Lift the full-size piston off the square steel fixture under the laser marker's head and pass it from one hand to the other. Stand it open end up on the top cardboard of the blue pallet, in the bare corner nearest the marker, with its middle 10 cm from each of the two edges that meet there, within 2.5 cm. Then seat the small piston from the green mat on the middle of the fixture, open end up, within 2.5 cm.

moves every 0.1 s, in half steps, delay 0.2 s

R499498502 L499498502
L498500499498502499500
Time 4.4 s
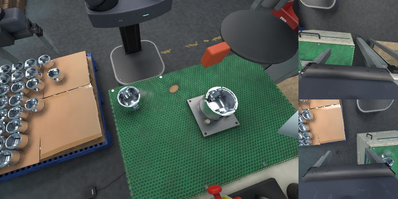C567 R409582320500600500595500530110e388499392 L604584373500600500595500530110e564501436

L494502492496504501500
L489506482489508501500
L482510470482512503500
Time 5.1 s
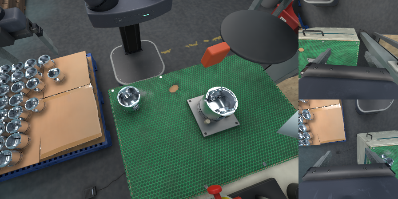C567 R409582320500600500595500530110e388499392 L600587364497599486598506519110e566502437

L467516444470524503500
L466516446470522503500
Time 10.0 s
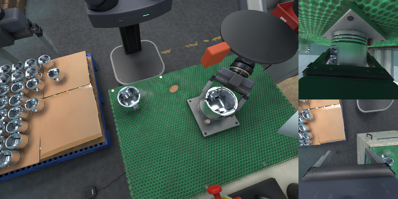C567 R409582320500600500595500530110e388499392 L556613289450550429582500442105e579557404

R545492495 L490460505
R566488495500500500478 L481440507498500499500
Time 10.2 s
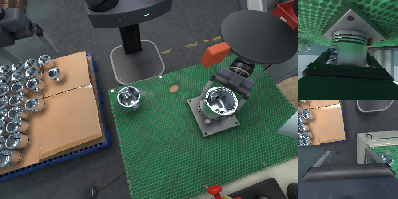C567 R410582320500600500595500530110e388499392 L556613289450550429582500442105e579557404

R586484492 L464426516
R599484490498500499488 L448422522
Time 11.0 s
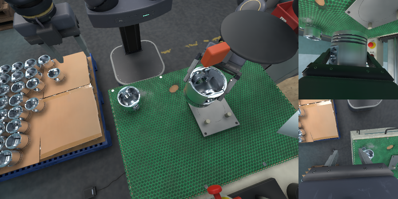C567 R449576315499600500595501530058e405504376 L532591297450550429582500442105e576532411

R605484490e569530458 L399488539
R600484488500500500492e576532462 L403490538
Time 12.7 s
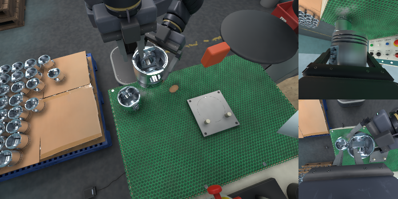C567 R487570310500600500595500530032e431514365 L496587310450550429581500442105e564519409

R499504502
R499514502
R499528502
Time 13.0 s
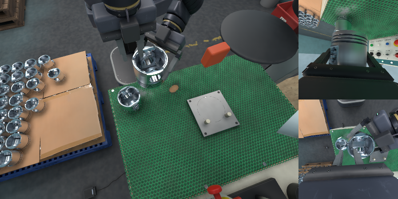C567 R487570310500600500595500530032e431514365 L496587310450550429581500442105e564519409

R499540504
R499550502
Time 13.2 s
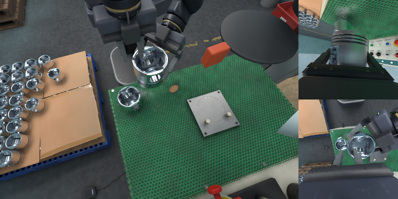C567 R487571310500600500595500530032e431514365 L496587311450550429581500442105e564519409

R499554502
R499546502
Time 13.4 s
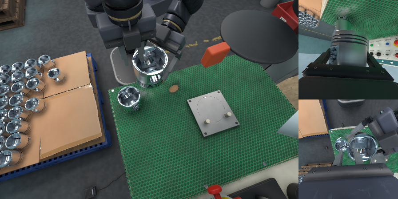C567 R487577310500600500595500530032e430515364 L496587311450550429581500442105e564519409

R499532502
R499520502500500500500
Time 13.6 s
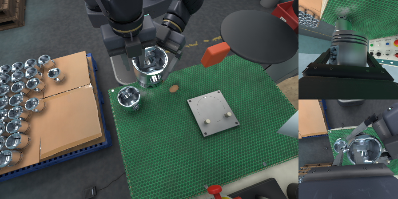C567 R487583310500600500595500530032e430516363 L496587310450550429581500442105e564519409

R499510504
R499504504
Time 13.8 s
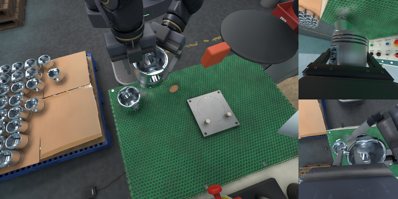C567 R487586310500600500595500530032e430517363 L496587310450550429581500442105e564519409

hold
hold
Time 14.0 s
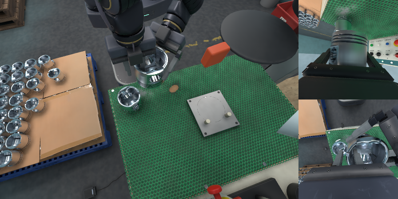C567 R487587310500600500595500530032e430517363 L496587310450550429581500442105e564519409

R499498502500500500468
hold
hold
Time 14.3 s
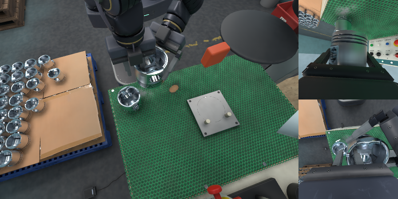C567 R487587310500600500595500530032e430517363 L496587311450550429581500442105e564519409

hold
hold
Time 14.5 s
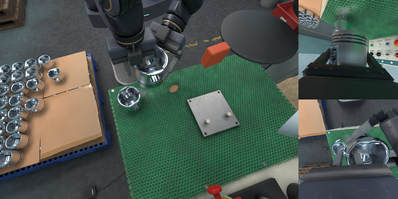C567 R487587310500600500595500530024e430517363 L496587310450550429581500442105e564519409

hold
hold
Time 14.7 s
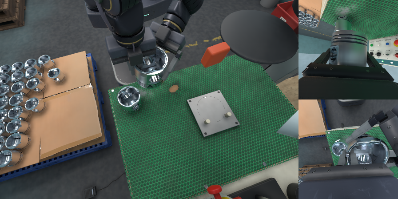C567 R487587310500600500595500530011e430517363 L496587310450550429581500442105e564519409

hold
L499498502500500500510
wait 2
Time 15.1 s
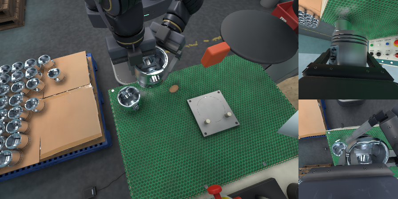C567 R487587310500600500595500530011e430517362 L496587310450550429581500442105e564519409

hold
R501486498 L502502509
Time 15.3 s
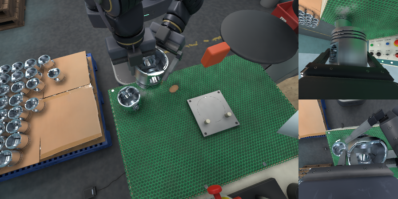C567 R487589310498600500595502530011e430518362 L496587310450550429581500442110e564519409

R494488492 L506500514
R479492487499504496500 L515500525
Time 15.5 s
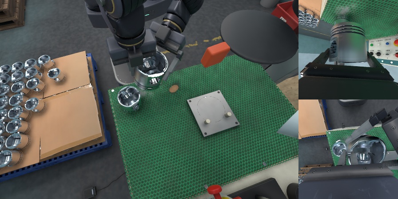C567 R487588310498600500595502530011e430518362 L496587311450550429581500442110e564519409

R458494485499508496500 L526500539
R433494486500516494500e448494501 L531498549501498498500
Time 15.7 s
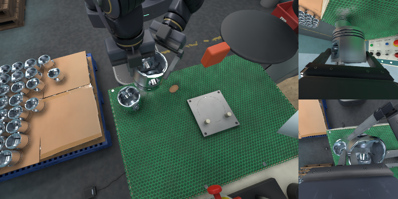C567 R485588308499600500596501529011e429518362 L498587313450550429581500442110e566519411

R416496496500522492500e429486508 L528498552
R401498502501528490500 L513498541502496499500
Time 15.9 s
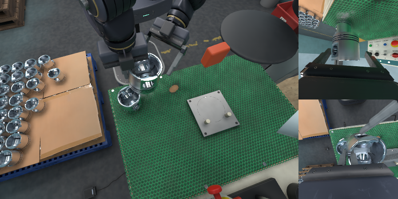C567 R478589306500600499597500524011e424517362 L502587318450550429582500443110e569518416

R397500509501532490500 L497498524504490499500
R392500512500534492500 L482496511507488498500
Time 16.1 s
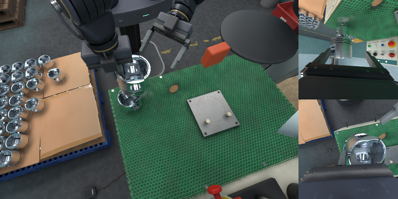C567 R471589306502600499599499517011e420516363 L503587322451551429582500443110e571517418

R392500512500534492500 L472494502507486498500
R395500510501534490500 L466494496507484496500
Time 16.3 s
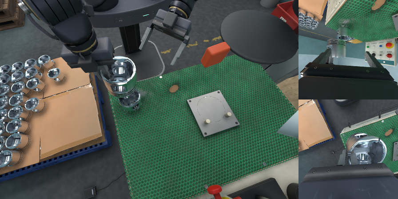C567 R456590307505600499600495501011e408511369 L502587324455553428585501447110e566512419

R394500512501532490500 L464496494507484496500
R400504512498532491500 L466494494506486495500
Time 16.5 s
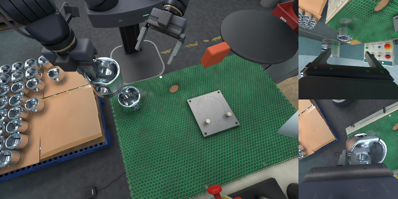C567 R448591308507600498599493492011e404509371 L499587323459555427587501451110e563510418

R405514509498534493500 L466494496506484495500
R421534508500534494500 L466494496507484498500
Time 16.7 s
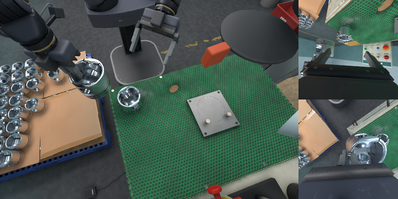C567 R433592309510599497597490476011e396506377 L494586322465558426590501457110e549503416

R436554506499534496500e470512503 L466494496507486498500
R446574505499536496500 L468496497507486496500
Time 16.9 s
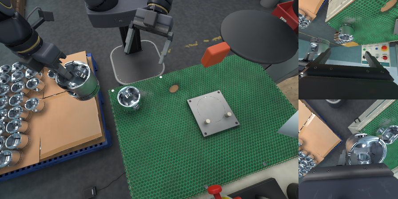C567 R424596310511599495593488464011e392506379 L490586321470560426593501463110e539499416

R457584504497536495500 L471496498506486495500
R461590503497534497500 L477494499503490497500
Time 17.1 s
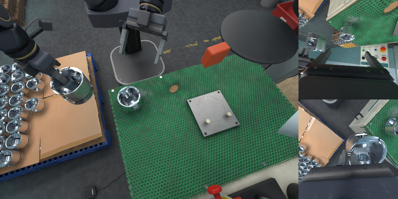C567 R419603310510599495588488454011e391507379 L488586321473562426594501467110e534497416

R463594506499534498500 L487496500502494499500
R463592504499536498500 L496498501
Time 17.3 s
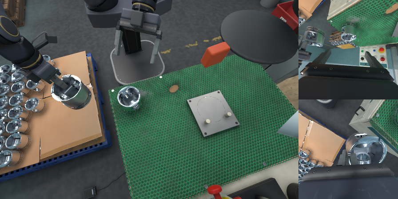C567 R413616310510599492579488440011e389511376 L484585320478564426596500472110e519494417

R461590503499536498500 L499498504500498500500
R461592503499536498500
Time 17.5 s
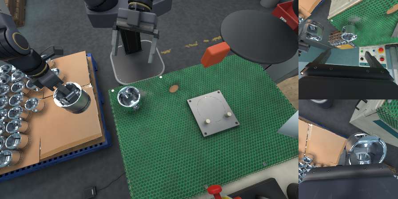C567 R409627310509599491570488430011e389516372 L483585320479564426596500473110e516494418

R461592503496536499500e487556467
R461594503496536499500e486560469
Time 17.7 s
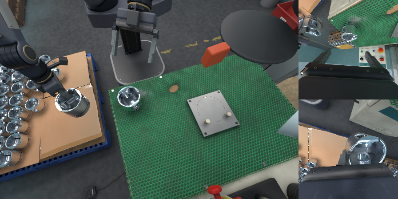C567 R405638310507599491560488421011e388521367 L483585320480564426596500474110e516494418

R460594503496536499500
R460590503496534499500
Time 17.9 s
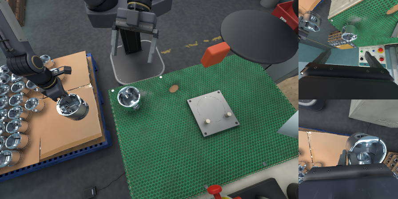C567 R400649311506599490548488413011e387528364 L483585320480564426596500474110e516494418

R461594503496536499500
R462590501496536499500
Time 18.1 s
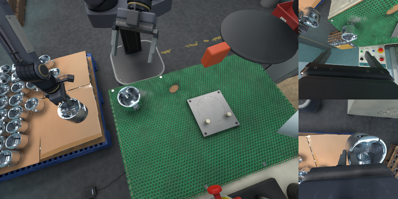C567 R396660311504599489536488408011e387535360 L483585320480564426596500474110e516494418

R461590503496534499500
R459592504496536499500
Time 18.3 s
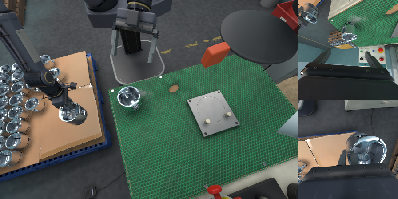C567 R393668311503599488527488404011e387540358 L483585320480564426596500474110e516494418

R460592503496536499500
R460594503496536501500
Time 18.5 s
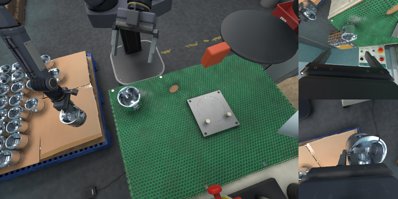C567 R388679311502599488514488402011e387549355 L483585320480564426596500474110e516494418

R462592501496534501500
R468586501496528501500
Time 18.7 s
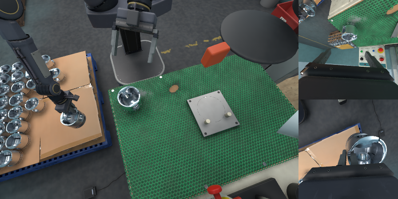C567 R384690311500599488500488401011e386558354 L483585320480564426596500474110e516494418

R475580501496522501500
R485570502496514501500
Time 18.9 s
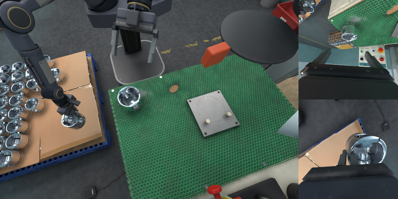C567 R379703312498599488485488402011e387575354 L483585320480564426596500474110e516494418

R492556500
R498538499
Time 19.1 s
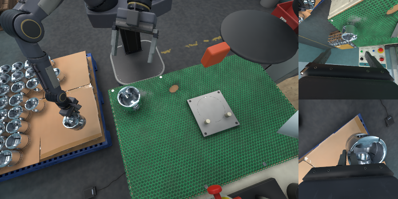C567 R377712312497599489479488403011e387585355 L483585320480564426596500474110e516494418

R501520498496500501500e497530511
R500508500
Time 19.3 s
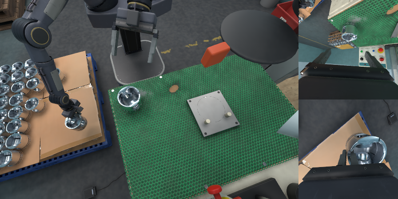C567 R377718312497599488479488403011e388591357 L483585320480564426596500474110e516494418

hold
hold
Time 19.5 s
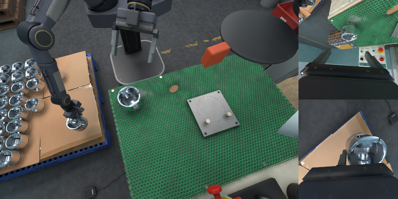C567 R377719312497599488478488403011e387593358 L483585320480564426596500474110e516494418

hold
R501492498
hold
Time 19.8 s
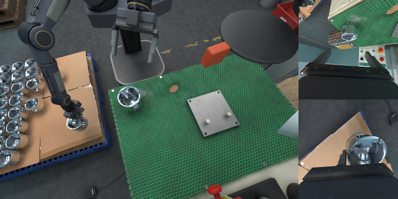C567 R377720312497599488479488403011e387594358 L483585320480564426596500474110e516494418

hold
L503498503
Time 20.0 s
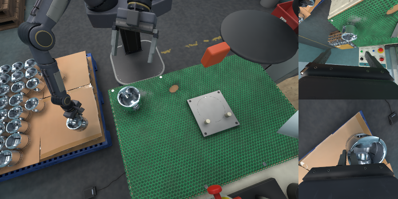C567 R377720312497599488479488403011e387594358 L483585320480564426596500474110e516494418

hold
hold
R500492500
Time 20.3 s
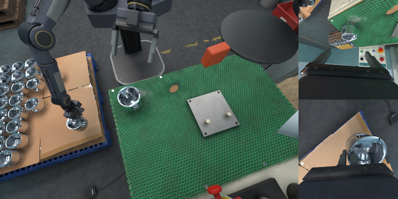C567 R377720312497599488479488403011e387594358 L483585320480564426596500474110e516494418

R500494500 L501500502
R500502500e498504499 L501508502e501512496
R500516500e498518499 L501522502e499526498
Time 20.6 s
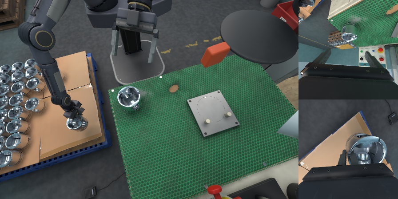C567 R377720312497599488479488403011e387594358 L483585320480564426596500474110e516494418

R500532500e498534499 L503538503e501540496
R500542500e501548502 L501550502e505548491
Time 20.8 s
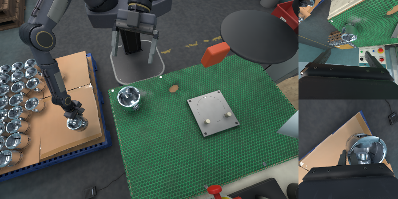C567 R377721312497599488479488403011e387595358 L483587320480564426596500474110e516495418

R501540498e500544500 L501546502e505546491
R499534498e500538500 L501540502e501544496
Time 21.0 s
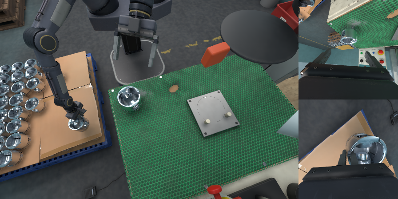C567 R377726312498599488479488403011e387599358 L484592320480564426596500474110e517499418

R498534499e498538499 L501540504e501544498
R500534500e499536498 L501540504e499544498
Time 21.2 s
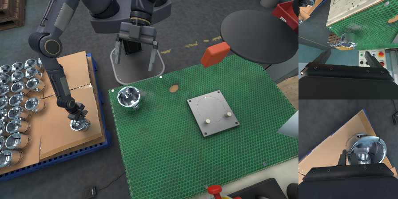C567 R377733312497599488479488403011e387607359 L483598320480564426596500474110e518506417

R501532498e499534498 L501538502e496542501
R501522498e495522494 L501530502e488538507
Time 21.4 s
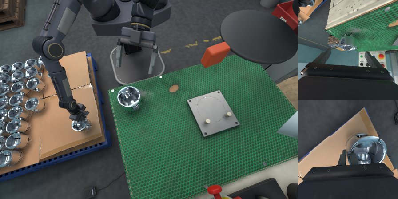C567 R377737312497599488479488403011e387612359 L483603320480564426596500474110e518511417

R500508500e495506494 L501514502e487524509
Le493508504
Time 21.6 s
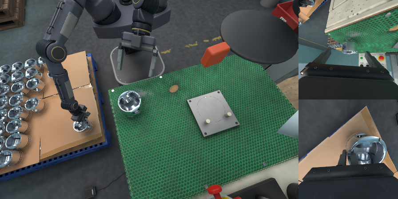C567 R377741312497599488478488403011e387615358 L483606320480564426596500473110e517515417

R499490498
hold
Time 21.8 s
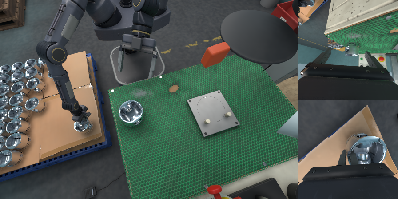C567 R377741312497599488478488403011e387615358 L483606320480564426596500474110e516516418

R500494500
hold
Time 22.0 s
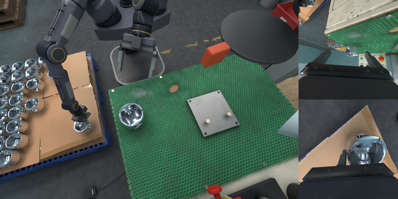C567 R377741312497599488479488403011e387615358 L483607320480564426596500474110e516516418

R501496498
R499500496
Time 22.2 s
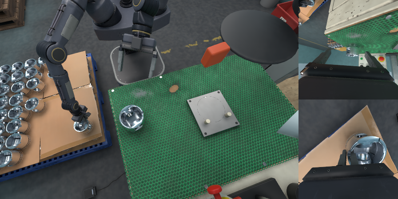C567 R377741312497599488479488403011e387615358 L483607320480564426596500474110e516516418

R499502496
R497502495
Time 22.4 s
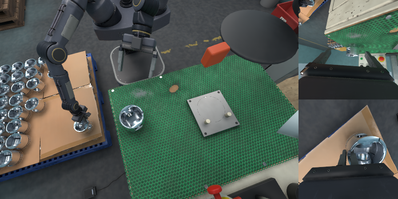C567 R377742312497599488479488403011e387617358 L483607320480564426596500474110e516516418

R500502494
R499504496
